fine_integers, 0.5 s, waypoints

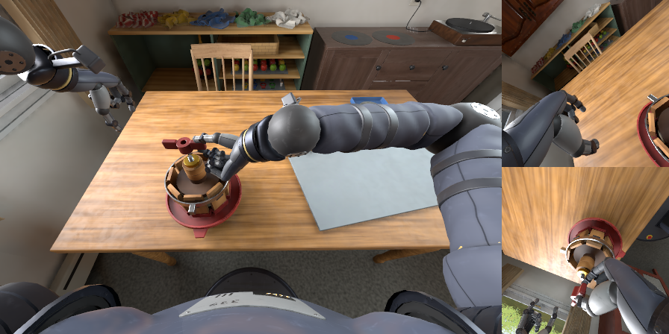R 397 115 276, 35 94 -6, -3 -5 -100, 9, tips 16 30 124, 17 63 126, 7 45 62, -10 43 56, -22 42 51. L 488 321 283, 0 0 -100, -100 3 0, 39, tips 15 -10 124, 15 -84 125, 7 -44 74, -9 -40 66, -21 -39 60. Base. Camera 124 1 568, 60 1 -80, 2 -100 0
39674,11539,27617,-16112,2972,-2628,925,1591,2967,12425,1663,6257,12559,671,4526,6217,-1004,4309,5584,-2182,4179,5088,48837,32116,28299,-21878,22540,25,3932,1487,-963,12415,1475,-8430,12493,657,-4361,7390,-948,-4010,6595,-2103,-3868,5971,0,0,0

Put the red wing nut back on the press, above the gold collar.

39718,11582,25868,-15983,2766,-2563,0,1890,5260,11623,1941,3987,11663,670,4530,6210,-1019,4337,5568,-2139,4164,5122,48832,32116,28301,-21878,22539,27,3948,1476,-798,12437,1470,-8435,12490,658,-4381,7336,-954,-4054,6581,-2078,-3872,5980,0,0,0
